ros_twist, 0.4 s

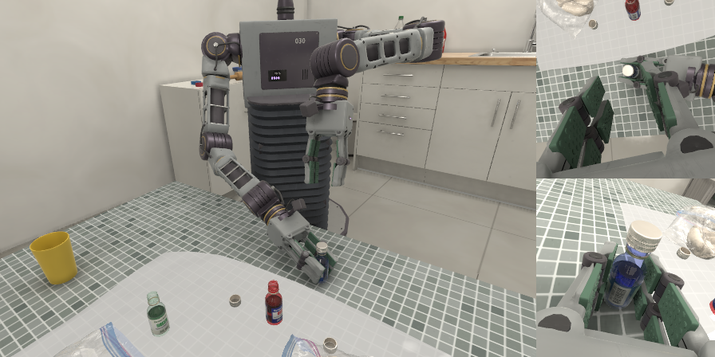R 755 -30 36, 79 51 -34, 55 -84 1, 30. L 716 -20 233, 35 -14 -93, -54 -84 -8, 43. Camera 1274 -177 488, -91 7 -41, 9 100 -3

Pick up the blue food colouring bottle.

right_twist: {linear: {x: 0.000, y: 0.000, z: 0.010}, angular: {x: 0.00, y: 0.00, z: 0.00}}
right_gripper: {position: 0.020}
left_twist: {linear: {x: 0.000, y: 0.000, z: 0.000}, angular: {x: 0.00, y: 0.00, z: 0.00}}
left_gripper: {position: 0.043}
